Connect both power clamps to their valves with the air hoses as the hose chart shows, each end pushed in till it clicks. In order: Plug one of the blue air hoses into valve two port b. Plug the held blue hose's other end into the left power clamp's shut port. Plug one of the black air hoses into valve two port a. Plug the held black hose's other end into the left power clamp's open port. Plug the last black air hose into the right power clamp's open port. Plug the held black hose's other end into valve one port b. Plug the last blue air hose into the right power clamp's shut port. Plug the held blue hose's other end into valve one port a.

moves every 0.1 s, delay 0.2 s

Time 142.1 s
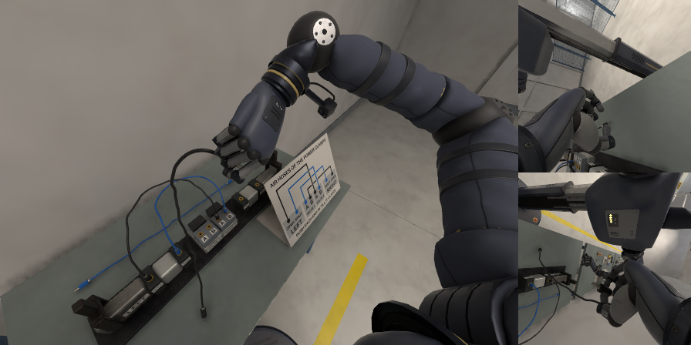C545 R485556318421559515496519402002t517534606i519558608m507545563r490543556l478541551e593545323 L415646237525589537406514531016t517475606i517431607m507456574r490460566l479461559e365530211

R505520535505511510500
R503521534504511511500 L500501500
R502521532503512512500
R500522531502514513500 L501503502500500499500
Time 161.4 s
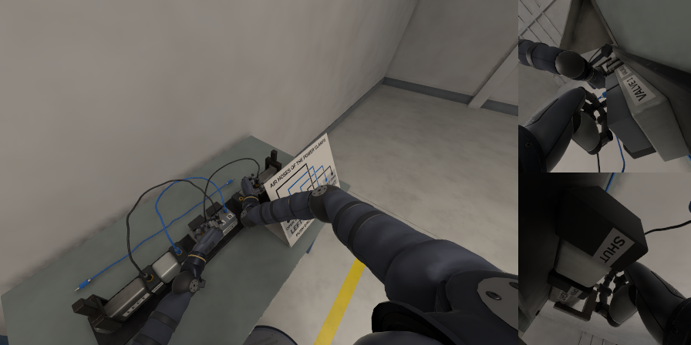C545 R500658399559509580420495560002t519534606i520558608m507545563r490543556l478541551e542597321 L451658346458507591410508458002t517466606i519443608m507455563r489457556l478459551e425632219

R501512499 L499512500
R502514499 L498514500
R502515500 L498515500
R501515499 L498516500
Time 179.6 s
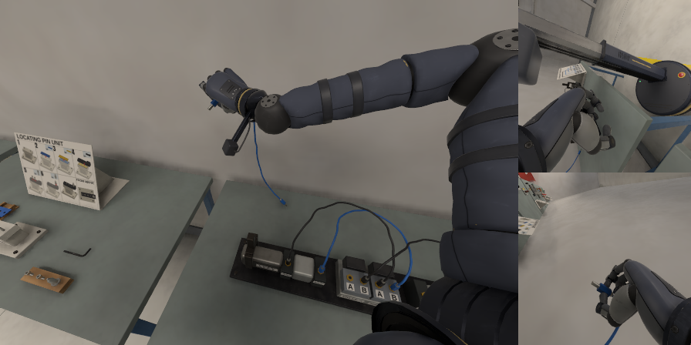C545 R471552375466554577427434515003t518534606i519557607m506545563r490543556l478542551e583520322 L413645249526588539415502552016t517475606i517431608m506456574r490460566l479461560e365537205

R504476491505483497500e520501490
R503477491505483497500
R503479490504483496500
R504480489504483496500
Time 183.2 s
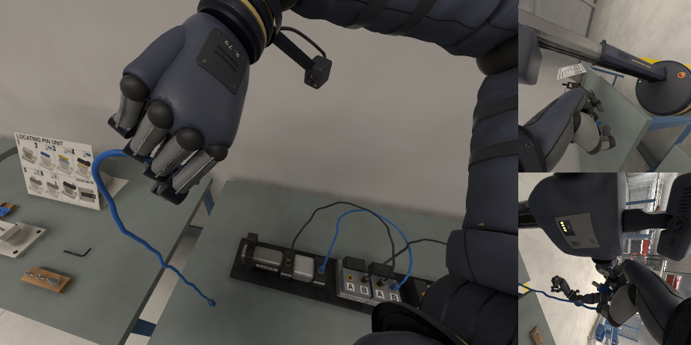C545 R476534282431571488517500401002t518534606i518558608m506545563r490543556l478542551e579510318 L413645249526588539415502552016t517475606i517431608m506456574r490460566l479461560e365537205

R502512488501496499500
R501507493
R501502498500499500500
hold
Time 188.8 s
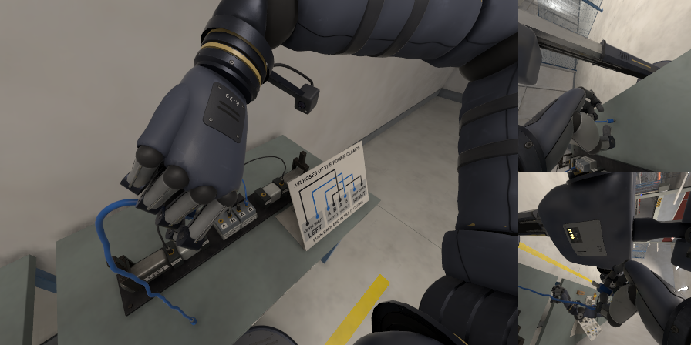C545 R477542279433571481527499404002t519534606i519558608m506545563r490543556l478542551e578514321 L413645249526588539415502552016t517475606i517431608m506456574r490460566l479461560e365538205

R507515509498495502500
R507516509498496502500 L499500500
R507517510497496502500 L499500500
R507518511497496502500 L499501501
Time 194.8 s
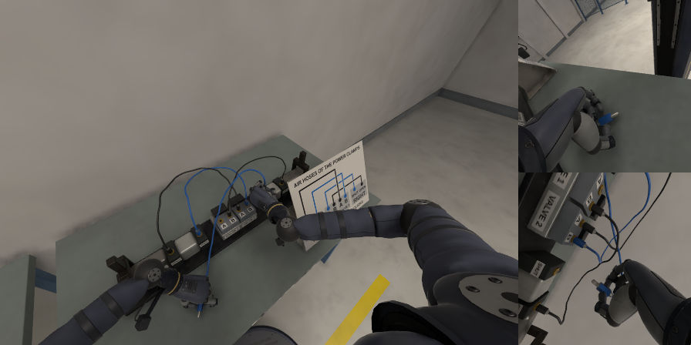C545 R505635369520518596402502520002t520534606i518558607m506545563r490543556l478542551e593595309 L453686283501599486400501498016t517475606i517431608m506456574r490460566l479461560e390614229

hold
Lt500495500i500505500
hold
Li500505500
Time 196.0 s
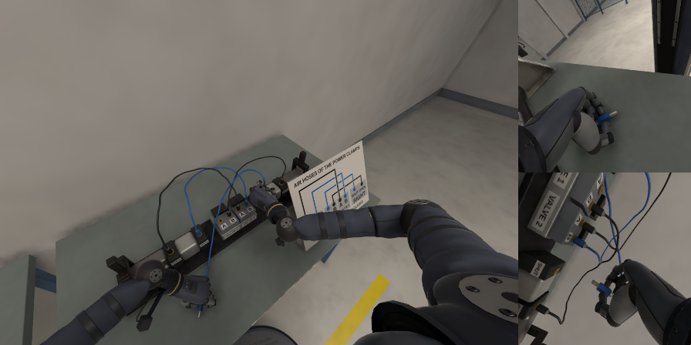C545 R505635369520518596402502520002t520534606i518558607m506545563r490543556l478542551e593596309 L453686283501599486400501498006t517469606i518440608m507456574r490460566l479461559e390614229

R494499501 L500488500501500500500t501485492i503515491m500500497r500500497l501500498
R495499500501500501500 L500478501503500498500t501486493m500500497r500500497l500500498
R497497500 L499471502505500496500t502485492i503515493m500500497r500500497l500500498
R498496500 L500467504508501495500t502484492m500500497r500500497l500500498
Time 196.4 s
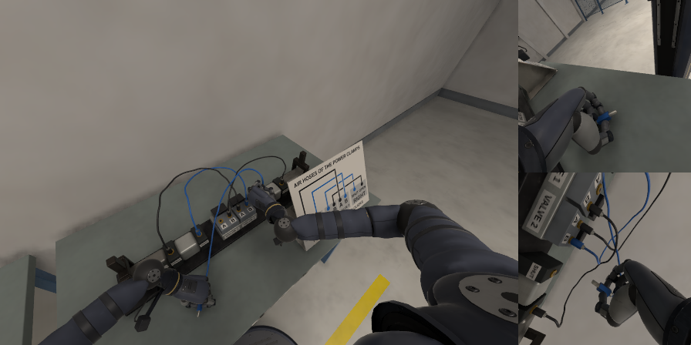C545 R503635369520517596402501520002t520534606i518558607m506545563r490543556l478542551e592597309 L453681283502599488400502498003t518467606i519442606m507456569r490460562l479461556e388613228

R498496501 L500465508512501494500m500500497r500499497l500499498
R499496501 L500464511515501492500m500500497r500499497l500499498
R499496501500501500500 L501464511516502492500
R499495501500502500500 L501465512517502493500t502484490m500499498r500499498l500499498
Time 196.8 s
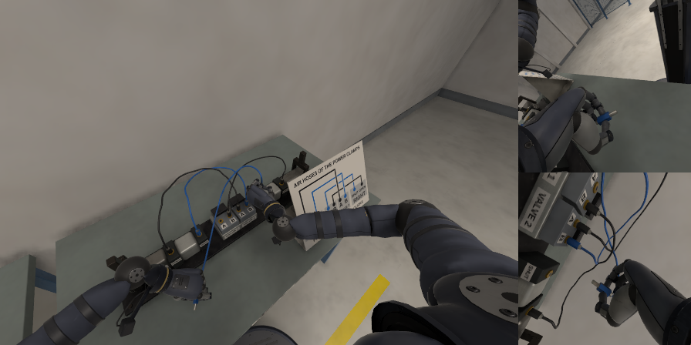C545 R502633370520517596402500520002t520534606i518558607m506545563r490543556l478542551e591596310 L453664288513599508401513501003t518467607i519443607m507456565r490459558l478460553e383607223

R499495502 L501465513519502493500
R500495503500502499500 L500466514520501494500
R500495503 L501467515520500495500m500499499r499498499l500499499
R499495503500501500500 L501469517520500496500
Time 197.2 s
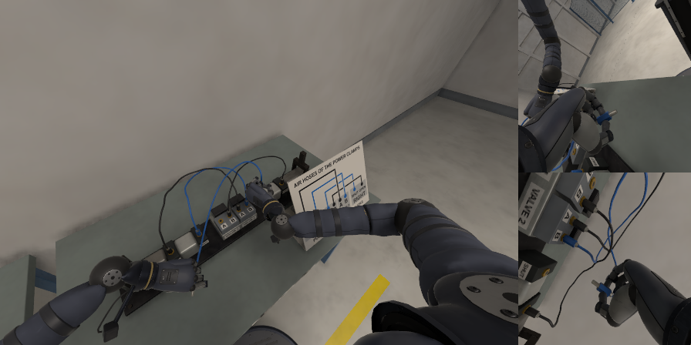C545 R502631371523517596403501523002t520534606i519558607m506545563r490543556l478542551e590596311 L454648295522591535402520508003t518467607i519443607m507455564r490459556l478459551e378602218

R500495504500501500500 L502471518520500497500
R500496504500502500500t500516490i503486493 L502473519521499498500
R500497505 L502476520520498499500
R500498505 L503479522520497500500
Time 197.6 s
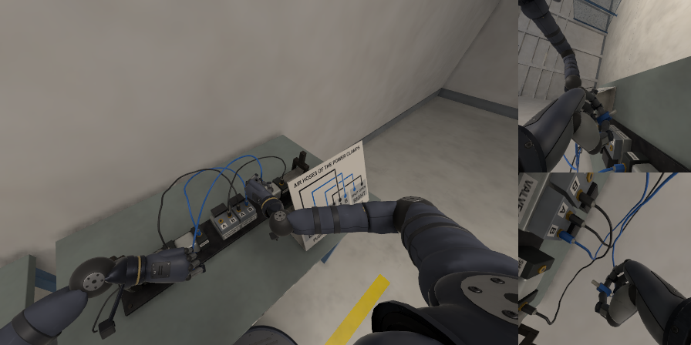C545 R502629373525517595403501525002t519534606i518558607m506545563r490543556l478542551e589596311 L455635304525575561403521514003t518467607i519442607m507454563r490457556l478458551e377600215

R500499505 L504482524520496501500
R500500506 L504486525519495502500
R500500506 L505490525518494502500
R500501506 L505494526516494503500
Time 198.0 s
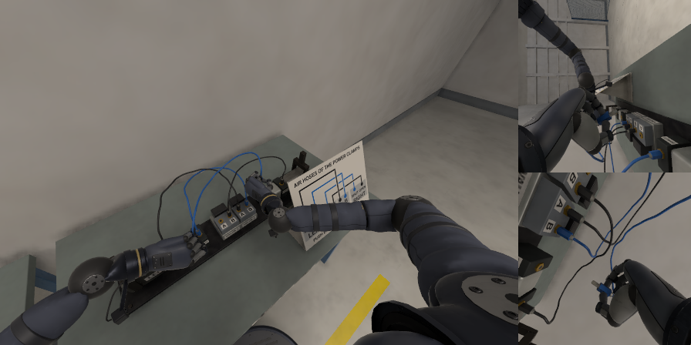C545 R502629375525517595403501525002t519534606i518558607m506545563r490543556l478542551e589595312 L456628314520558579402516513003t518467606i519442607m507454563r490457556l478458551e380604215

R501503506501500500500 L505498527515493503500
R501505506e498499502 L505502528514492503500
R502507506501500501500e497500501 L506507527513491503500
R502509506 L506511527512490503500
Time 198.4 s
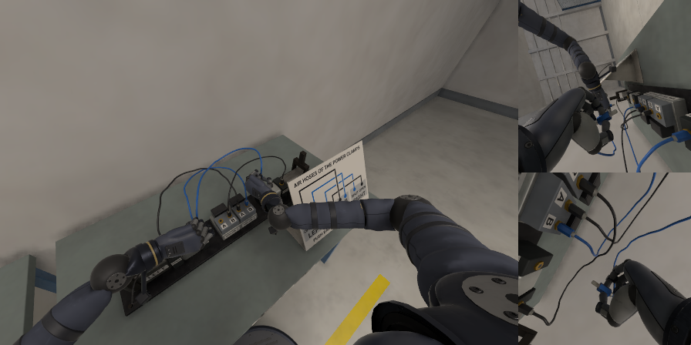C545 R502630378525516595403501525002t519534606i518558607m506545563r490543556l478542551e588595313 L458626328507536593400508504003t518467606i519442607m507454563r490457556l478458551e389613218

R502511505501500501500 L506515527510490502500
R502512506502500501500 L505519527509489502500
R503514507502500502500 L505521527508488501500
R503515508502500502500 L505522526507488501500
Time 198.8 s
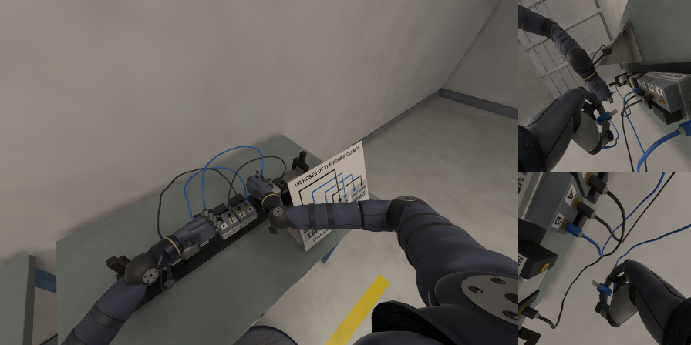C545 R503635381525515596403498525002t519534606i518558607m506545563r490543556l478542551e587597312 L460633340491522597401506489003t518467606i519442607m507454563r490457556l478458551e405624220

R504515508502500501500 L505522524506489501500
R505515508502500501500 L505521521505490500500
R505512506501499501500 L503517515503493499500
L501508506501496500500
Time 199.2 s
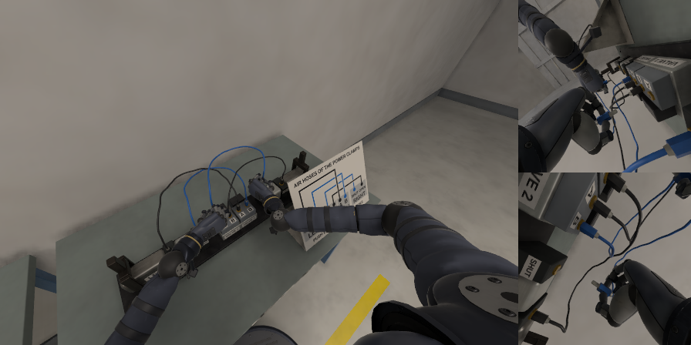C545 R505642384525512596403496525002t519534606i518558607m506545563r490543556l478542551e585600310 L461642350476514596404507475003t518467606i519442607m507454563r490457556l478458551e421631223

R500501500 L500502501t501484489i503514493
L500500499500500500500
hold
hold
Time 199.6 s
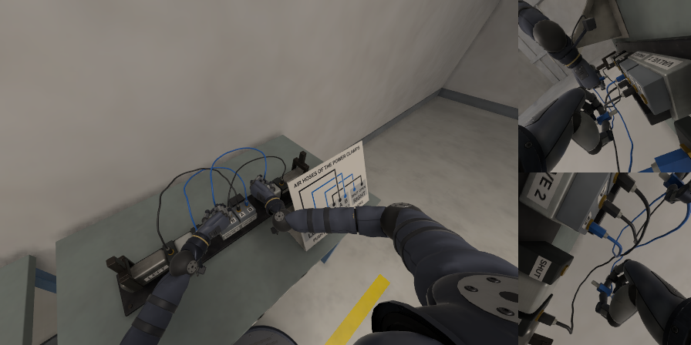C545 R505642385524512596403495524002t519534606i518558607m506545563r490543556l478542551e586600310 L461643351474513596404507473003t518466606i518442607m507454563r490457556l478458551e425632224

hold
hold
hold
R501507500499501497500 L500507499502500501500
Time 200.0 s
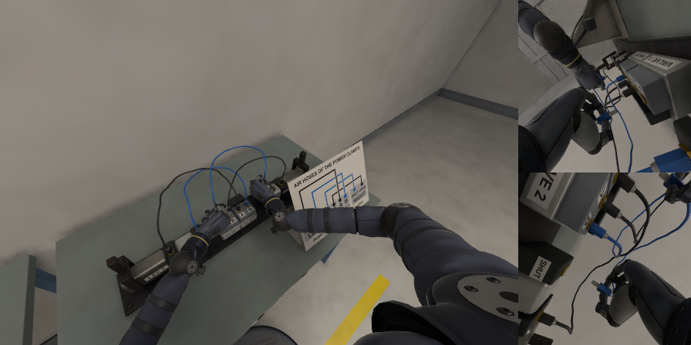C545 R505643384524512596403495524002t519534606i518558607m506545563r490543556l478542551e586600310 L461643351474513596404507473003t518466606i518442607m507454563r490457556l478458551e425632224

R501515500498501494500 L500515500503500502500
R500521499498500494500e493503502 L500521500503500502500
R500522499498500494500 L500522500503500501500
R500519500 L500520500502501501500
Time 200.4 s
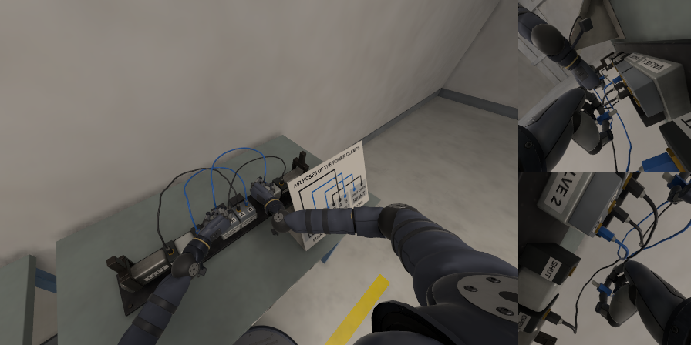C545 R505649384525513596403503525002t519534606i518558607m506545563r490543556l478542551e584601310 L462649351473509596404506473003t518466606i518442607m507454563r490457556l478458551e421631226

R500516500499500499500 L499516500
R500512499 L500511499
R500509499 L500509499
R500507500 L500506500
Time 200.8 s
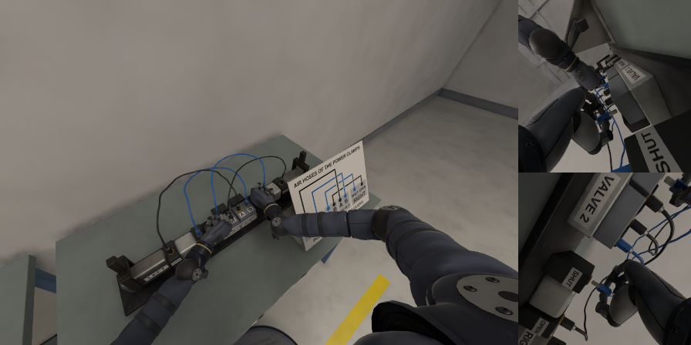C545 R505656384526513596403506525002t519534606i518558607m506545563r490543556l478542551e581604310 L462656351474507596404506474003t518466606i518442607m507454563r490457556l478458551e417630229

R500506500 L500505500
hold
L500503500
hold
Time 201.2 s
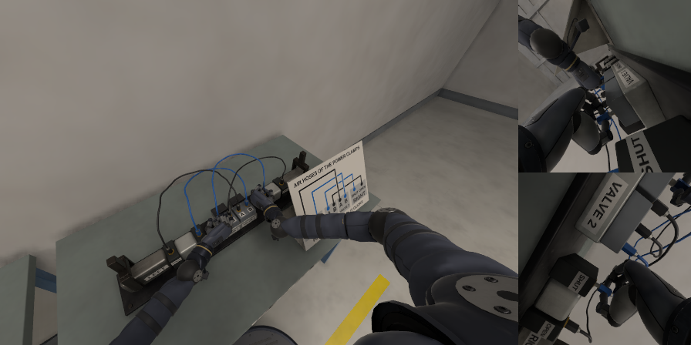C545 R505657385526513596403506525002t518534606i518558608m506545563r490543556l478542551e580605310 L461657352474507596404506474003t518466606i518442607m507454563r490457556l478458551e416629231

hold
L500503500
R501506500 L499506500
R501509500 L499508500
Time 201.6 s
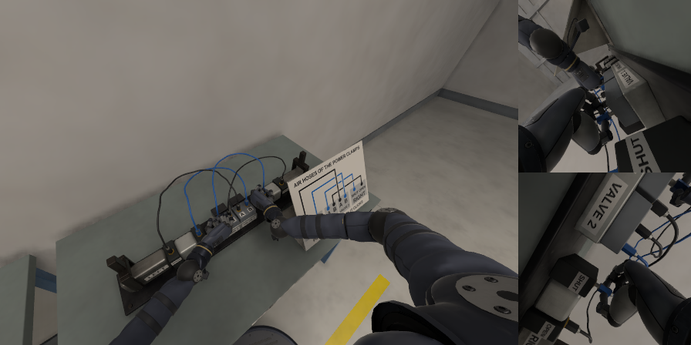C545 R505657385526513596403506525002t518534606i518558608m506545563r490543556l478542551e580605310 L461657352474507596404506474003t517466606i518442607m507454563r490457556l478458551e416629231

R501510500 L499510500
R502511499 L499510500e503500501
R502513499 L498513499e503501500
R502515500 L498514499e500500501
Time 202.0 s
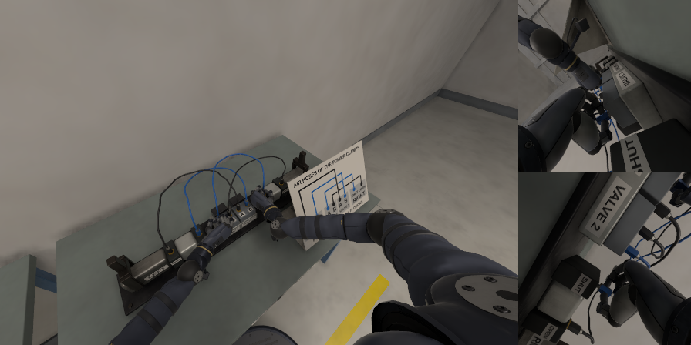C545 R505659385526513596403505525002t517535606i518558608m506545563r490543556l478542551e579606310 L461659352474506596404506474002t516465605i518441608m507454563r490457556l478458551e417629233

R503516500 L498515500e498500502
R502515500 L498516500t504488493i504517490e499500502
R502514499t504514492i504484490 L498515499e499500501
R502513499 L498512499e499500500
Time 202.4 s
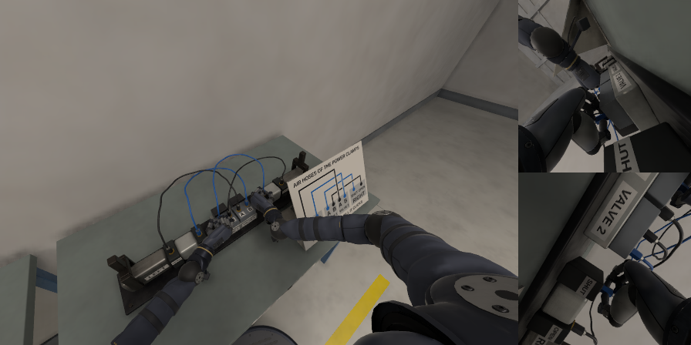C545 R505661386526512596403505525001t515535605i518558608m506545563r490543556l478542551e578607310 L461661353474506596404507474001t515464604i518441609m507454563r490457556l478458551e417629234

Le499500499
hold
hold
R502508499 L498507499
R502503499 L498503499
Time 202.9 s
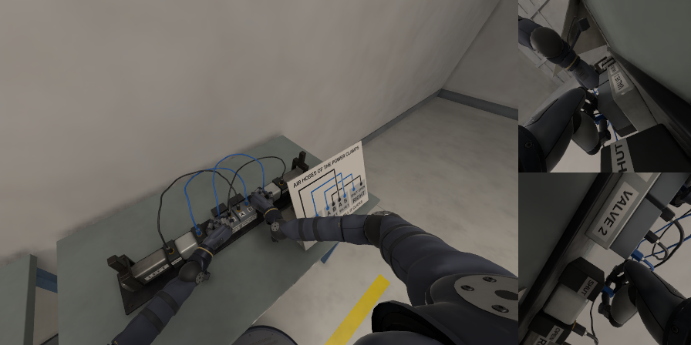C545 R505661386526512596403504525001t515535605i518559608m506545563r490543556l478542551e577607310 L461661353474506596404507474001t515464604i518441609m507454563r490457556l478458551e416629234

R502500500 L498500499
R502498499 L498498499t504488494i504517488
R502497499 L498497499
R502497500 L498497499
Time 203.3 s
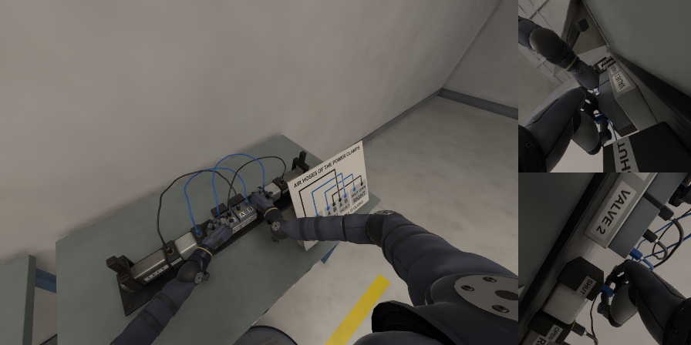C545 R506660384526514596403506525002t517535605i518558608m506545563r490543556l478542551e579606308 L461660351474508596404506474001t517464604i518441609m507454563r490457556l478458551e417629231

R502497499 L498497499
hold
Lt502489495
R501497499
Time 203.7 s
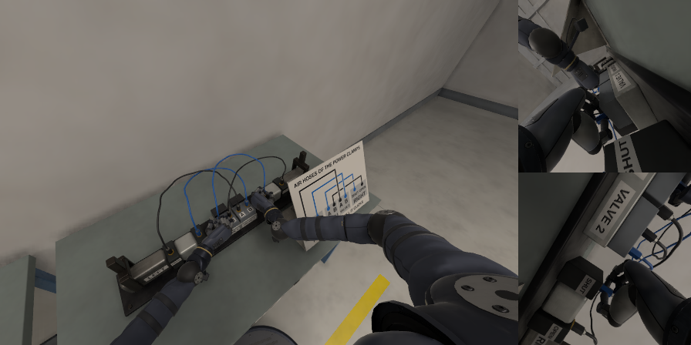C545 R506660384526514596403506525002t518535605i518558608m506545563r490543556l478542551e580606308 L461660351474508596404505474001t518464604i518441609m507454563r490457556l478458551e417629230

Rt501511495i503488493 Lt501491497i503513492
R501499500t500504498i501495498 L499498499t500497499i501505498
R500500500t500499500i499500500 L500500500t500501500i499500500
R501501500t500498500i497501500 Lt500502500i498499500
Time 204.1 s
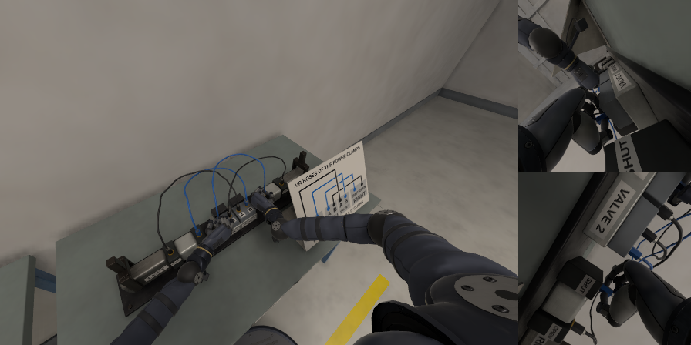C545 R506660384526513596403506525002t518535605i520559609m506545563r490543556l478542551e579606308 L461660351474508596404505474002t518465604i520440609m507454563r490457556l478458551e417629231

R501501501t500496499i499502499 Lt500503499i499498499
Rt500495501i499503499 Lt500504501i499497499
Rt499492501i498509499m500499505r500498504l501498503 L500501500t499507500i498491498m500501505r500502504l501502503
Rt500495501i499508499m500498507r500499503l500499503 Lt499507502i499493499m500502507r500501504l500501503
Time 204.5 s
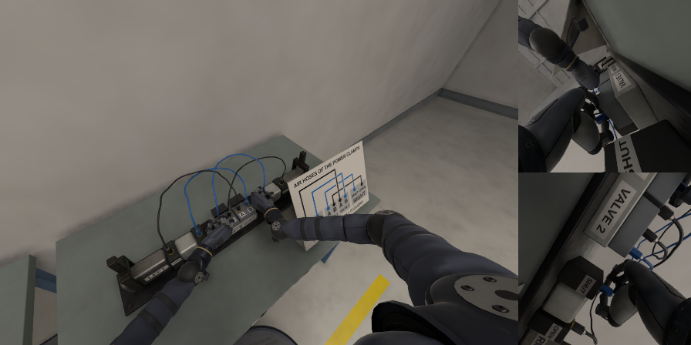C545 R506660384526513596403506525009t518529606i518563608m506545563r490543556l478542551e579606308 L461660351474507596404505474008t518469604i518437609m507454563r490457556l478458551e417629231

Rt500497500i500505499m500498507r500498507l500499504 Lm500502507r500502507l501502506
R499500499i500501500m500500506r500500504l500499502 L500500499i500499500m500500506l500501503
R499499493i500499500m500501504r500500504l500499502 L501499494i500501500m500500504r500500503l501502503
R499498487m500500503r500500502l501498503e504499499 L504497487r500500502l501501503
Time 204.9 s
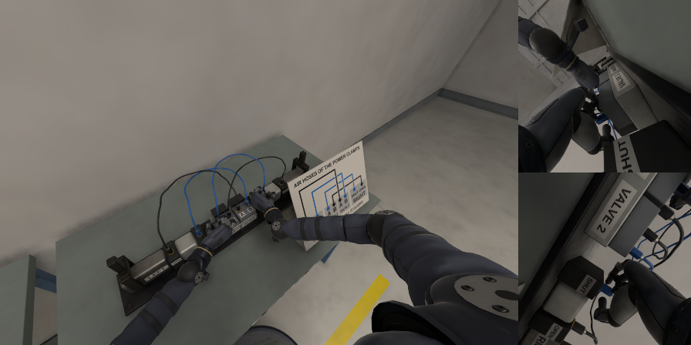C545 R506660384526513596403506525016t518525606i517569607m506542571r490541562l478540555e579606308 L461660351474507596404505474016t517475606i517431608m507457571r490460563l478460556e417629231

R502494480m500501502r500500502l501499504e509498498 L507494480r500500502
R505490475r500500502l501499502e514497495 L508491475m500500501
R505488472r500499501l500500501e516498493 L509489473500501499500r500500501
R503485472501499501500r500499501e515497494 L507487472499501498500
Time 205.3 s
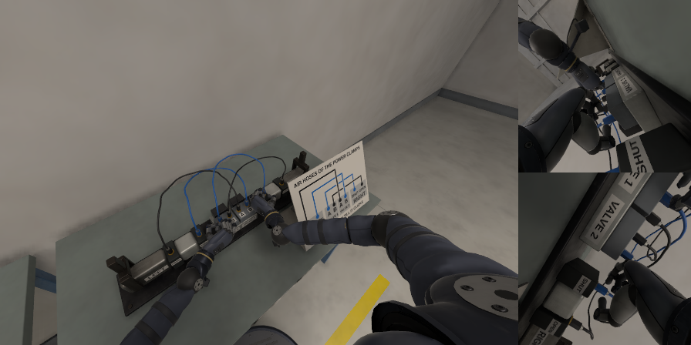C545 R507658376526514596403506525016t518525606i517569607m506544574r490541565l479539559e583605307 L464658343474508596404505474016t517475606i517432608m507457574r490460565l479461559e418630222

R500482473 L503486473498502498500
R497478474501498501500 L499485473497502498500
R496474475501497502500 L495484474497502498500
R496472476501497503500 L494483474496503499500
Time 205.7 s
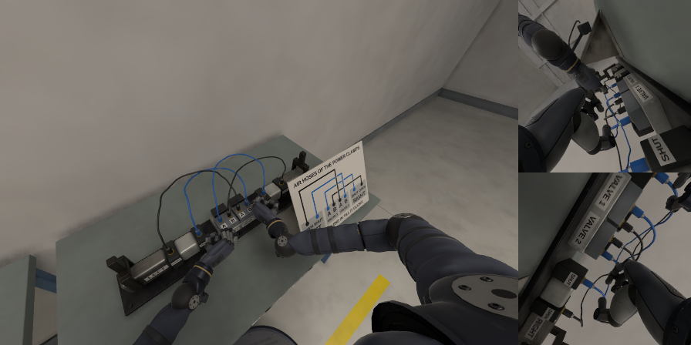C545 R507650364523513596403504523016t518525606i517569607m506544574r490540566l479539559e589604305 L465652331477512597403507476016t517475606i517432608m507456574r490460566l479461559e418629210

R496470478502497503500 L492483476496503499500
R498469480502497502500 L490484477496502499500
R500469483502497502500e512489501 L489484478496502499500
R502470485502497502500 L489484480496503499500
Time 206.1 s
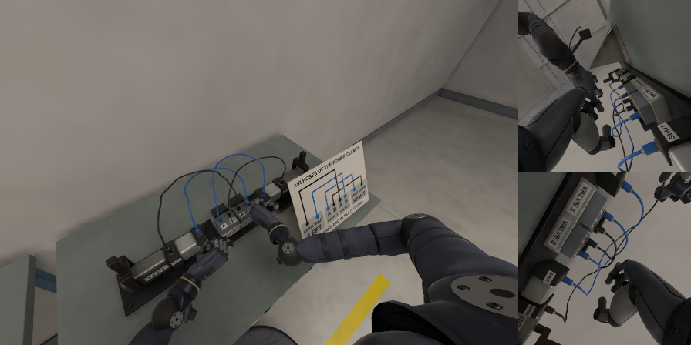C545 R505637355518512598402500518016t518525606i517569607m506544574r490540566l479539559e595601303 L462645321481518597402508480016t517475606i517432608m507456574r490460566l479461559e414625198

R504471487501497502500 L490484482496503500500
R505473489501497501500 L491485484496502500500
R506477491501498501500 L492488486497502500500e489489489
R506483493501499501500 L494491490498501500500e488490493
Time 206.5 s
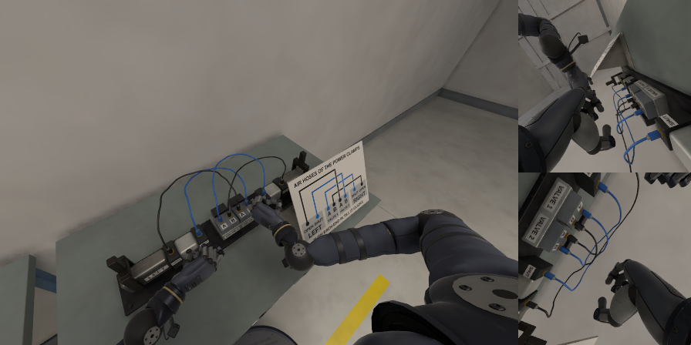C545 R507623348513511599401497513016t518525606i517569607m506544574r490540566l479539559e601595303 L457638311486525596402507484016t517475606i517432608m507456574r490460566l479461559e409620190

R503491497 L496495495e494495496
R500497499 Le499499498
hold
hold
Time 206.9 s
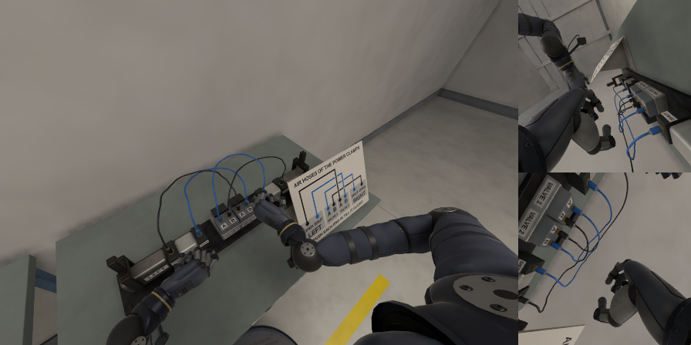C545 R508619347512510599401496513016t518525606i517569607m506544574r490540566l479539559e603593302 L456636309486526596402507484016t517475606i517432608m507456574r490460566l479461559e406617188

hold
R500500500
hold
L500500500
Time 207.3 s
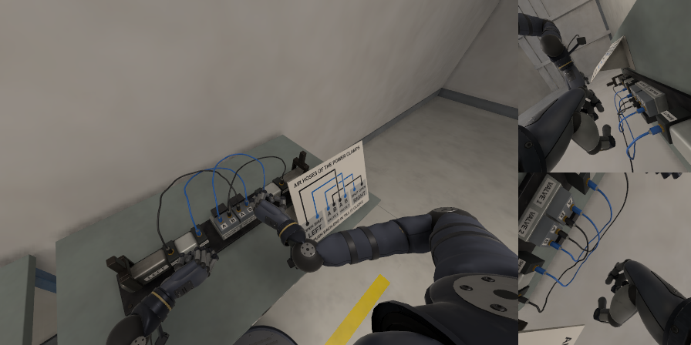C545 R508619347512510599401496513016t518525606i517569607m506544574r490540566l479539559e603593302 L456636309486526596402507484016t517475606i517432608m507456574r490460566l479461559e406617188

hold
hold
hold
hold
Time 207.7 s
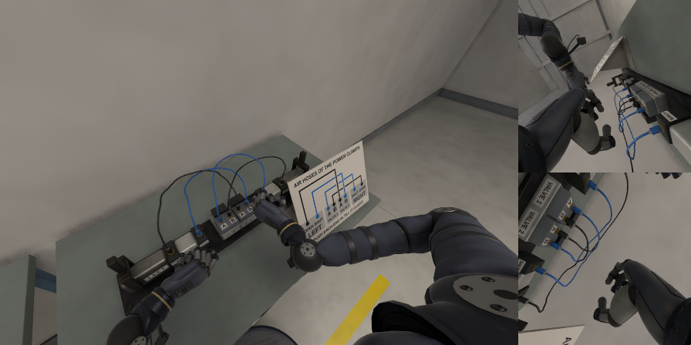C545 R508619347512510599401496513016t518525606i517569607m506544574r490540566l479539559e603593302 L456636309486526596402507484016t517475606i517432608m507456574r490460566l479461559e406617188

done
